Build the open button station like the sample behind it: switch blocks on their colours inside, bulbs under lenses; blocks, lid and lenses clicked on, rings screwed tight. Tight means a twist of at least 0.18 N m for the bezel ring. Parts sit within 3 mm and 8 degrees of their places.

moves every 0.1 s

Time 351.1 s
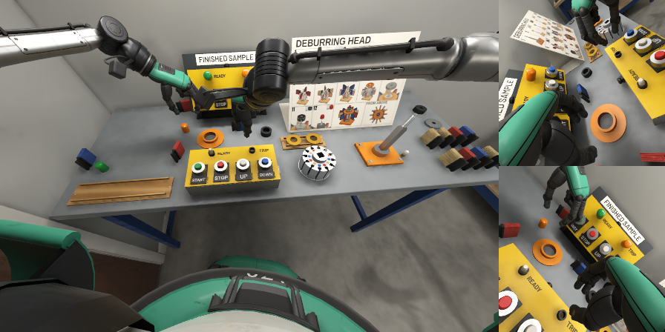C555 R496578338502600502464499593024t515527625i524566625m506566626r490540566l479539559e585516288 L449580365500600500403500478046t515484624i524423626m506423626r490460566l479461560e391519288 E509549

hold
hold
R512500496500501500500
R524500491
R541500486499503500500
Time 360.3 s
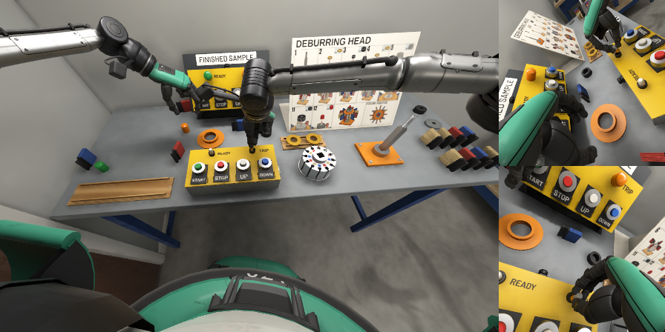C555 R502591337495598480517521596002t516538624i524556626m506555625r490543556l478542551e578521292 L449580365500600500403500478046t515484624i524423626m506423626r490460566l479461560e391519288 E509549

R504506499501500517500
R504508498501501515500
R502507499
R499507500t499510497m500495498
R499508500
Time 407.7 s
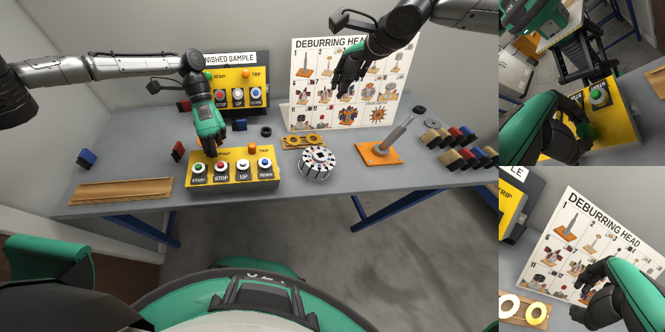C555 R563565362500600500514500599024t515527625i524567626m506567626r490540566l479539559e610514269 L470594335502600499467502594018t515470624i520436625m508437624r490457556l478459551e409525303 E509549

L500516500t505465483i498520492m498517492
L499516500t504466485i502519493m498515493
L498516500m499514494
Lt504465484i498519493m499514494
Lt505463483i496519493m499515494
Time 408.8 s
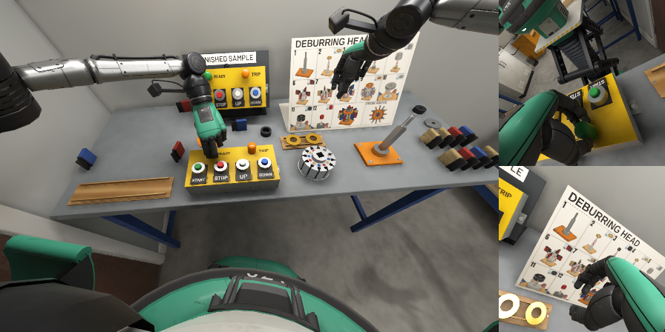C555 R563565362500600500514500599024t515527625i524567626m506567626r490540566l479539559e610514268 L470595335502600499467502594018t515471624i525437625m506438623r490457556l478459551e409526303 E509549

Lt500501500i500498500m500498500
Lt501501499i500498499m501498500
Lt500502500i500497500m500498500
L499495500t501506500i500493500m500492501r500502503l501501503
L499485501i499494500m500491501r500501503l500501503
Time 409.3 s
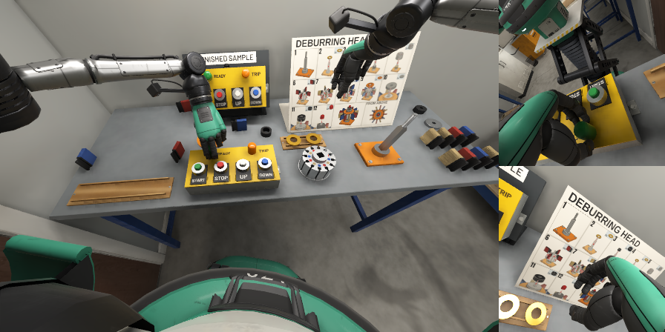C555 R563565361500600500514500599024t515527625i524567626m506567626r490540566l479539559e610514268 L469595334502600499467502594026t515475624i525432625m506434624r490457557l478459551e409526303 E509549

L500478502t500504500i499496500m500494501r500502507l501502506e499490499
L500477501t500501501m500499501l500501504e500487499
L500483500r500500504e500490499
L499491500r500500502l500500502e500497500
L499498500r500500502
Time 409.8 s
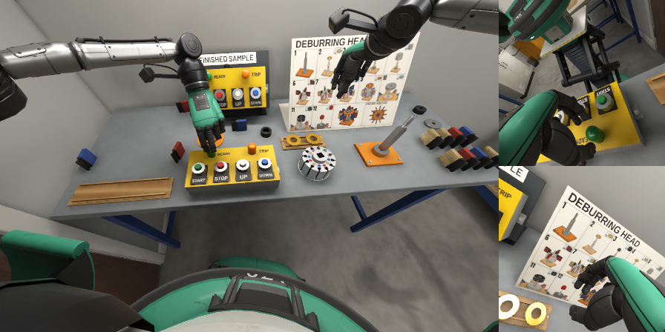C555 R563565362500600500514500599024t515527625i524567626m506567626r490540566l479539559e610514268 L469586335502600499467502594035t515478625i524428625m506429625r490459564l478461557e408522302 E509549

Ll501500502
hold
Lt500496500i500503500m500503500r500501501l501500501
Lt500494500i500505500m500505500l500500501
Lt500494500i500505500m500505500
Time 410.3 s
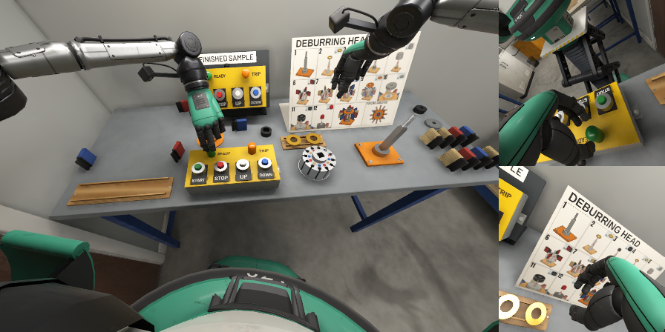C555 R563565361500600500514500599024t515527625i524567626m506567626r490540566l479539559e610514268 L469586335502600499467502594029t515475625i524431625m506431625r490460566l479461559e408522302 E509549

Lt500494500i500505500m500505500
Lt500495500i500505500m500505500
Lt500495500i500505500m500505500
Lt500495500i500505500m500505500
Lt500495500i500505500m500505500
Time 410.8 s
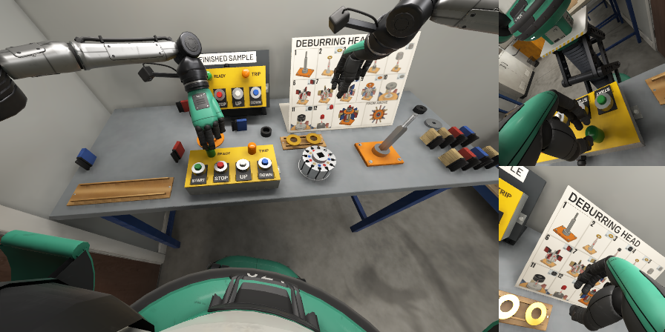C555 R563565361500600500514500599024t515527625i524567626m506567626r490540566l479539559e610514268 L469586335502600499467502594014t515467625i524438625m506439625r490460566l478461560e408522302 E509549

Lt500495500i500505500m500505500
Lt500494500i500505500m500505500
Lt500494500i500505500m500505500
Lt500494500i500506500m500505500
Lt500497500m500503500
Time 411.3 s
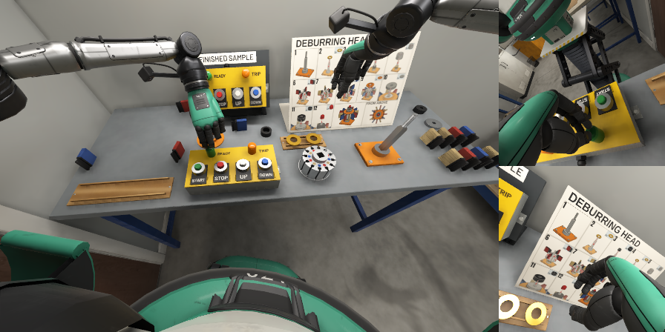C555 R563565361500600500514500599024t515527625i524567626m506567626r490540566l479539559e610514268 L469586335502600499467502594000t515459625i524446626m506446626r490460566l478461560e408522302 E509549

Lt501485494i498507497m499506496r500500499l500500499
Lt504467483i496515492m498515491r500500497l500500497
Lt505461477i495518490m498518489l501500497
Lt504472485i496514493m499513493r500500497l501499497
Lt502482490i497509496m498508496r500500497l501499498
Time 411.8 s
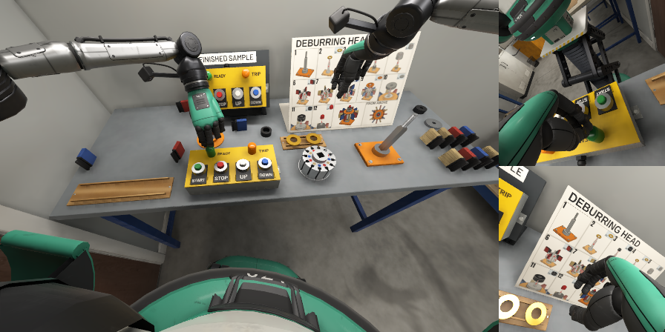C555 R563565361500600500514500599024t515527625i524567626m506567626r490540566l479539559e610514268 L469586335502600499467502594000t515452623i523448625m506451624r490460563l479460557e408522302 E509549

L500501500t501491495i499505498m499503499r500500497l501499498
L501504500t501500499i503502500m501499501r500500497l500500498
L501506500t500501500i501500500m500498501r500500497l500500498
L501506499r500499498l500500498
L500506499
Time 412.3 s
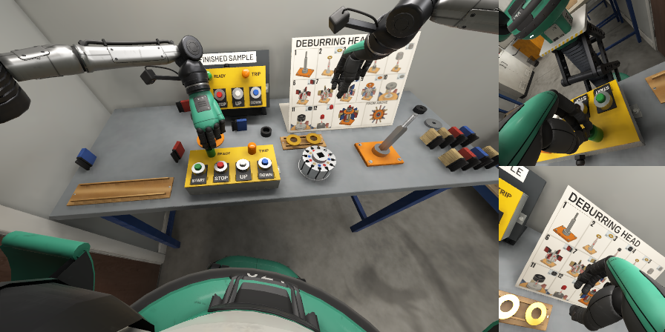C555 R563565361500600500514500599024t515527625i524567626m506567626r490540566l479539559e610514268 L469588335502600499466502594000t515455623i525447625m505449625r491460559l479460553e408523302 E509549

L499507499t500499499r499498500l500500501
L497510500t502480491i497511496m500509495r499499501
L497513500t505463477i494520490m499518489
L497515500t508454465i493526485m499522484r500499499l500499499
L497516502t507459468r500499498l500499498
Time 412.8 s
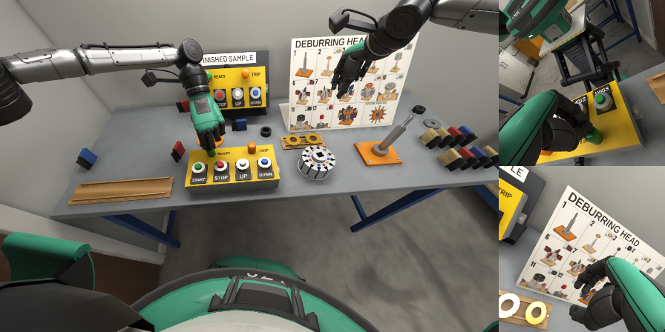C555 R563565362500600500514500599024t515527625i524567626m506567626r490540566l479539559e610514269 L469589335502600498467502594000t516447620i524449624m506453622r490458559l478459554e408524303 E509549

Lt507462469m498519486r500499497
Lt507466472m498513491l500500498
L496515505t508466472i494523487m499512493r500499498l500500499
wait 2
L497510505i494522488m498511493
L498505506t506471478i496519491m498508495r500499498l500499498
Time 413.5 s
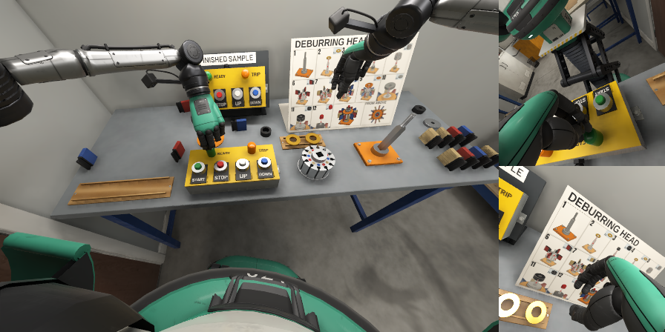C555 R563565362500600500514500599024t515527625i524567626m506567626r490540566l479539559e610514269 L469589335502600498467502594000t515443619i523450624m505459618r490457556l478459551e408524304 E509549

L499501505t504478484i497515494m499504497
L500498504t503484490i498513496m499500499r500499498
L501495503501500500500t503492495i501511497m499496502r499499498l500499498e501494500
L501494502t503499499i504506499m499492505
L501494500t500512505i500496501m500491505r500499498
